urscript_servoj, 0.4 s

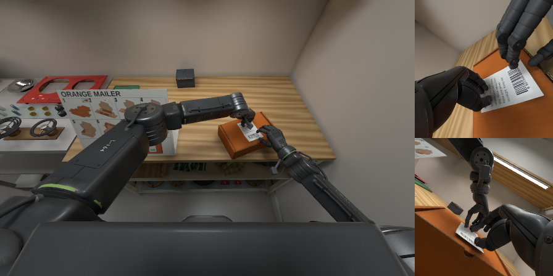R joints -20 48 -8 121 -15 -5 56, 464 -227 970, 67 31 -67, 62 26 74, 21, tips 12 22 104, 18 56 105, 3 56 105, -11 56 102, -23 58 92. L joints 73 -4 -92 65 56 -48 27, 546 -181 946, 5 2 -100, -63 77 -1, 12, tips 14 -30 102, 18 -54 104, 3 -55 104, -10 -59 102, -23 -61 91. Torso joints 799. Base. Head 0 56. Camera 122 -3 1457, 56 0 -83, 0 -100 0
servoj([-0.3511, 0.8322, -0.1377, 2.1191, -0.2631, -0.0803, 0.9802]) # right
rq_move(189) # right
set_thumb([0.012, 0.022, 0.104]) # right
set_index([0.018, 0.056, 0.105]) # right
set_middle([0.003, 0.056, 0.105]) # right
set_ring([-0.011, 0.056, 0.102]) # right
set_little([-0.023, 0.058, 0.092]) # right
servoj([1.2739, -0.0650, -1.6049, 1.1322, 0.9817, -0.8361, 0.4646]) # left
rq_move(215) # left
set_thumb([0.014, -0.030, 0.102]) # left
set_index([0.018, -0.054, 0.104]) # left
set_middle([0.003, -0.055, 0.104]) # left
set_ring([-0.010, -0.059, 0.102]) # left
set_little([-0.023, -0.061, 0.091]) # left
set_torso([0.799])
set_base([0.000, 0.000, 0.0000])
set_head([0.0021, 0.9765])

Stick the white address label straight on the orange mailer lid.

servoj([-0.3452, 0.8320, -0.1421, 2.1119, -0.2620, -0.0779, 0.9807]) # right
rq_move(188) # right
set_index([0.018, 0.055, 0.105]) # right
set_little([-0.023, 0.059, 0.092]) # right
servoj([1.2652, -0.0714, -1.6113, 1.1103, 0.9870, -0.8339, 0.4522]) # left
rq_move(146) # left
set_thumb([0.012, -0.015, 0.105]) # left
set_index([0.018, -0.063, 0.106]) # left
set_middle([0.003, -0.061, 0.106]) # left
